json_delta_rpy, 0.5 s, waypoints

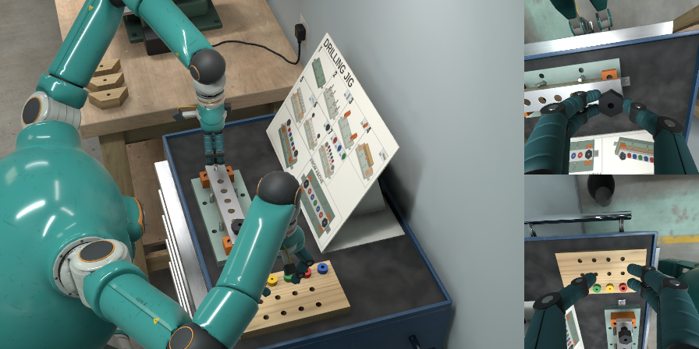R 372 -334 131, 1 0 -100, -100 9 -1, 43, tips 0 -31 146, 12 30 147, -12 30 147. L 384 75 112, 1 0 -100, 28 96 1, 27, tips 0 22 145, 12 -23 146, -12 -23 146. Base. Camera 9 -1226 1313, 25 68 -69, 93 -36 -2

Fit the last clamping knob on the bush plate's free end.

{"right": {"position": {"x": 0.2, "y": 0.3, "z": 0.3}, "thumb": {"thumb_x": 0.0, "thumb_y": 0.1, "thumb_z": 0.3}, "index": {"index_x": 0.0, "index_y": 0.0, "index_z": 0.1}, "middle": {"middle_x": 0.0, "middle_y": 0.0, "middle_z": 0.1}}, "left": {"position": {"x": 0.1, "y": 0.3, "z": -3.9}, "rotation": {"roll": -0.1, "pitch": 0.0, "yaw": 0.6}, "grip": 0.10, "thumb": {"thumb_x": 0.0, "thumb_y": -15.6, "thumb_z": -5.7}, "index": {"index_x": 0.0, "index_y": 12.8, "index_z": -3.9}, "middle": {"middle_x": 0.0, "middle_y": 12.8, "middle_z": -3.9}}, "base": {"forward": -0.1, "left": 0.2, "turn_left": 0.0}}
